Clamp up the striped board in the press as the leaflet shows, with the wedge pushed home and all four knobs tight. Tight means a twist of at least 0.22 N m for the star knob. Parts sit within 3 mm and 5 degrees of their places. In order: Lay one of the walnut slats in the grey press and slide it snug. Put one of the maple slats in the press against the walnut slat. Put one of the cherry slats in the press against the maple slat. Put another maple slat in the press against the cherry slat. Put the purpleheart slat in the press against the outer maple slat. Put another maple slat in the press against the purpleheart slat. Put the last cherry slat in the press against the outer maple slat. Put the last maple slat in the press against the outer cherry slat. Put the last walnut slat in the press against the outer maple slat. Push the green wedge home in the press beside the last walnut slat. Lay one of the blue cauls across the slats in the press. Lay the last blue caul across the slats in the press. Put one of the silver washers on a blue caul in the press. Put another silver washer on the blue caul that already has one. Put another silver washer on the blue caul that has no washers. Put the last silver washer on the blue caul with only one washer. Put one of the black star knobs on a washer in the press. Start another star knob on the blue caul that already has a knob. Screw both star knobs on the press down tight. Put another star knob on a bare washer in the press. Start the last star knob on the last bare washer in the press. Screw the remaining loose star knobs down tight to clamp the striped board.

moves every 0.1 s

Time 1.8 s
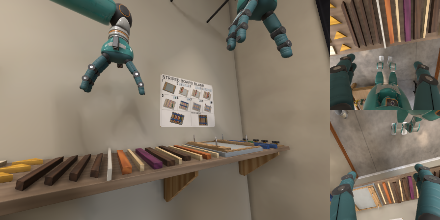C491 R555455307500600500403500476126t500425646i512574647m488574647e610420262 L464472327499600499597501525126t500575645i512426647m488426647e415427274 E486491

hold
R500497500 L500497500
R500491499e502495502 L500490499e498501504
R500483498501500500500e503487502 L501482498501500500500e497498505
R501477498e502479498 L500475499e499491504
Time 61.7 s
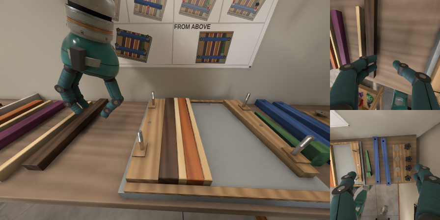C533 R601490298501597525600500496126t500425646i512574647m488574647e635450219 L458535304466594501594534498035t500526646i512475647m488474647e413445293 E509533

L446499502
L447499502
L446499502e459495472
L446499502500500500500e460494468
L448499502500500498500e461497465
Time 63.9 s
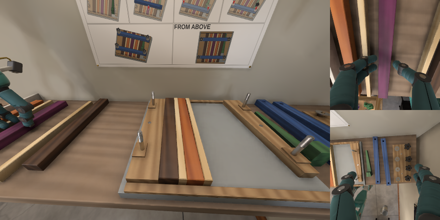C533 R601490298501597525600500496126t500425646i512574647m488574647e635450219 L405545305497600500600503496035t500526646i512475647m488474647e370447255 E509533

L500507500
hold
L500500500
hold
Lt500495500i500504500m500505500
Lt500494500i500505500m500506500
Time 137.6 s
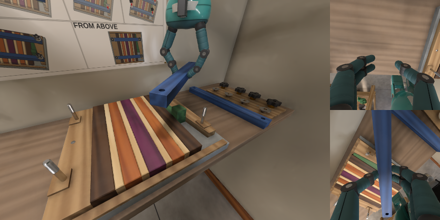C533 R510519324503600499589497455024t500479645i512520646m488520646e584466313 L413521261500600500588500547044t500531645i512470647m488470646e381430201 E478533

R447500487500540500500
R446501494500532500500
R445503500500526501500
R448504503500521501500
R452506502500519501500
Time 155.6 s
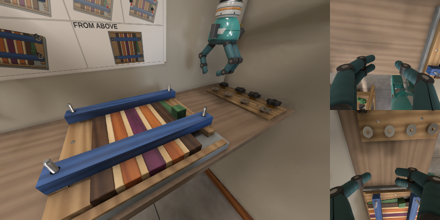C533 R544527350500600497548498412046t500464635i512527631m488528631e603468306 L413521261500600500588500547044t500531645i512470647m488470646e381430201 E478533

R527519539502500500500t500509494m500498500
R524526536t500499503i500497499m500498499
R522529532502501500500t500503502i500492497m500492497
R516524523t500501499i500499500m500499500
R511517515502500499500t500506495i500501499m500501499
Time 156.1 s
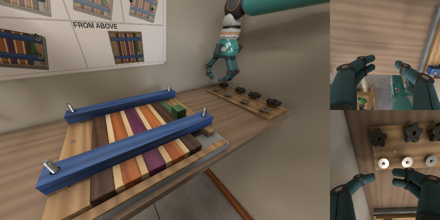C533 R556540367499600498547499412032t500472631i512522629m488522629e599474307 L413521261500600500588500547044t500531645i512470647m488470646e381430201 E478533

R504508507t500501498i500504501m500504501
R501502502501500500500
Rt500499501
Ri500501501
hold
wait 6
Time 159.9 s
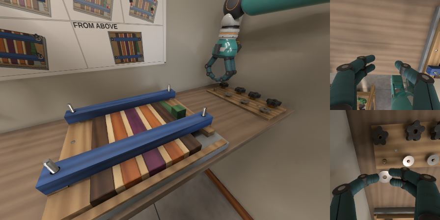C533 R553537365500600500548500412018t500480630i512515630m488517631e599473307 L413521261500600500588500547044t500531645i512470647m488470646e381430201 E478533

R460475478499500500500m500496499
R456481477
R454488476
R454494475
R453498474m500496498
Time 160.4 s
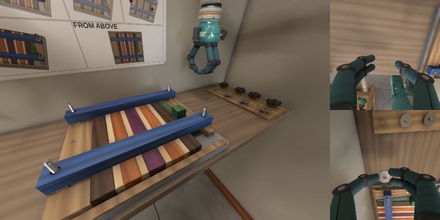C533 R529528353500600500548500412018t500480630i512514631m488516631e591471311 L413521261500600500588500547044t500531645i512470647m488470646e381430201 E478533

R453500474t500503498i500498499
R454500475e471501508
R453501474
R453501474t500504499
R453501474
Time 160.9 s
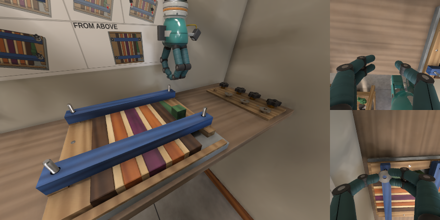C533 R507528340500600500548500412018t500480629i512514631m488516631e575473315 L413521261500600500588500547044t500531645i512470647m488470646e381430201 E478533

R453500475
R453500475t500504498
R453501475
R453501475
R454501475
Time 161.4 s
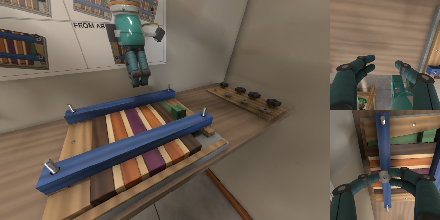C533 R479529325500600500548500412018t500480630i512514631m488516631e552474315 L413521261500600500588500547044t500531645i512470647m488470646e381430201 E478533

R454500475
R453500474
R453501474
R455501475
R461500479
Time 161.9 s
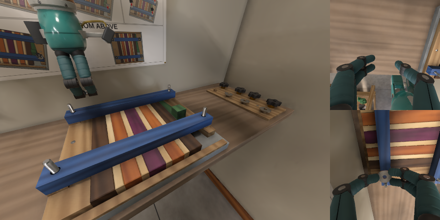C533 R453529311500600500548500412018t500480630i512514631m488516631e528473307 L413521261500600500588500547044t500531645i512470647m488470646e381430201 E478533

R473500485500500500500
R485500492
R494501497
hold
hold
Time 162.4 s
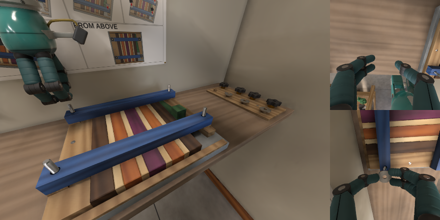C533 R445529306500600500548500412018t500480630i512514631m488516631e520473303 L413521261500600500588500547044t500531645i512470647m488470646e381430201 E478533

hold
hold
R501504501
R502509501
R502511501
R501510500
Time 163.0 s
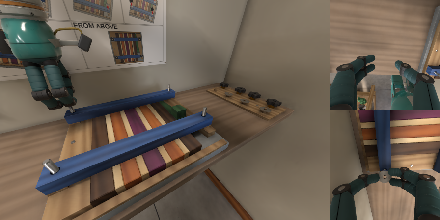C533 R446533307500600500548500412018t500480630i512514631m488516631e521474303 L413521261500600500588500547044t500531645i512470647m488470646e381430201 E478533

R500511500
R500512500
R500511500
R500510500
R500506500
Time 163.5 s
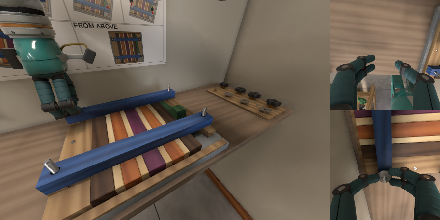C533 R446539306500600500548500412018t500480630i512514631m488516631e521478303 L413521261500600500588500547044t500531645i512470647m488470646e381430201 E478533

hold
R500500500
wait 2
Rt500502499i500499500m500498499
Rt500499500i500499500m500499500
Rt500498500i500502500m500502500
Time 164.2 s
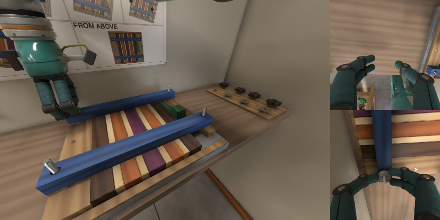C533 R446539306500600500548500412018t500480630i512514631m488516631e521478303 L413521261500600500588500547044t500531645i512470647m488470646e381430201 E478533

Rt500497500i500503500m500503500
Rt500496500i500505500m500505500
Rt500493500i500510500m500508500
Rt500496500
hold
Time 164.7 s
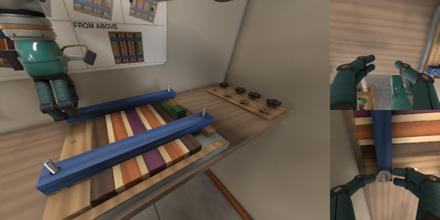C533 R446539306500600500548500412033t500473630i512523631m488524631e521478303 L413521261500600500588500547044t500531645i512470647m488470646e381430201 E478533

hold
hold
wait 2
R500495500
R500487500
R505480502
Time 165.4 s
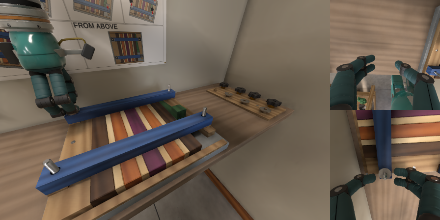C533 R446535307500600500548500412035t500473630i512525631m488526631e521476303 L413521261500600500588500547044t500531645i512470647m488470646e381430201 E478533

R513478505
R525481510
R538489515
R547496518
R550497519
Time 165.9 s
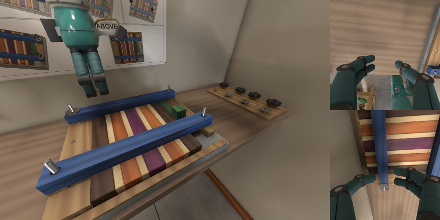C533 R464528314499600500548500412035t500473630i512525631m488526631e536473311 L413521261500600500588500547044t500531645i512470647m488470646e381430201 E478533

R549497519
R549497519
R548498519
R549498519
R549499519
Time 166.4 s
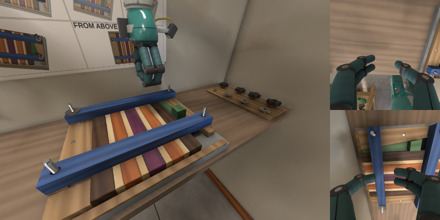C533 R488527323499600500548500412035t500473630i512525631m488526631e563473316 L413521261500600500588500547044t500531645i512470647m488470646e381430201 E478533

R548499519
R549500519
R549500519
R549501519
R548501519
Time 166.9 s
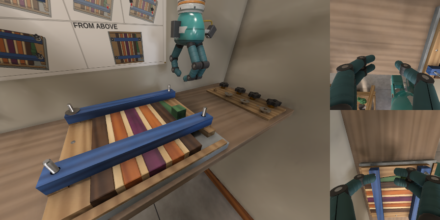C533 R517527335500600499548500412035t500473630i512525631m488526631e586471312 L413521261500600500588500547044t500531645i512470647m488470646e381430201 E478533

R549501519
R549501519
R549501519
R549502520
R548507519
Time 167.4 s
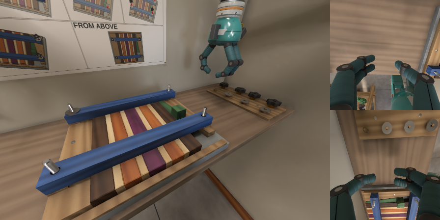C533 R541527344500600499548499412035t500473630i512525631m488526631e604467305 L413521261500600500588500547044t500531645i512470647m488470646e381430201 E478533

R546514518501500500500
R543521517
R539528516
R530528513
R520522509
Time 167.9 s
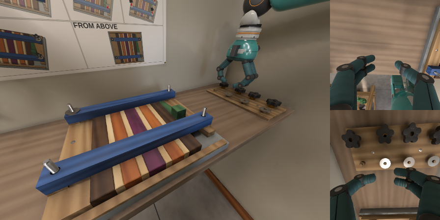C533 R564540353500600500548500412035t500473630i512525631m488526631e613469299 L413521261500600500588500547044t500531645i512470647m488470646e381430201 E478533

R512513505
hold
hold
hold
hold
hold
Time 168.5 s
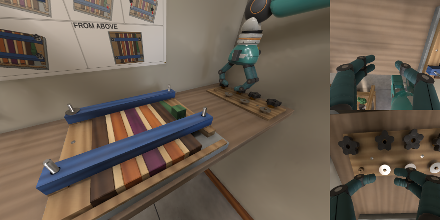C533 R566542354500600500548500412035t500473630i512525631m488526631e614470298 L413521261500600500588500547044t500531645i512470647m488470646e381430201 E478533

R499508500
R499515500
R499519500
R500516500
R500510500
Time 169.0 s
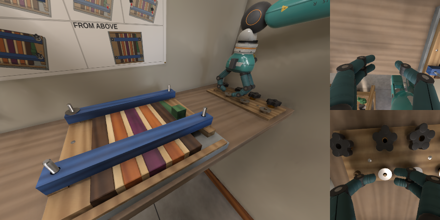C533 R566549354500600500548500412035t500473630i512525631m488526631e613474299 L413521261500600500588500547044t500531645i512470647m488470646e381430201 E478533

hold
hold
hold
Rt500506500i500495500m500495500
hold
Ri500495500m500495500
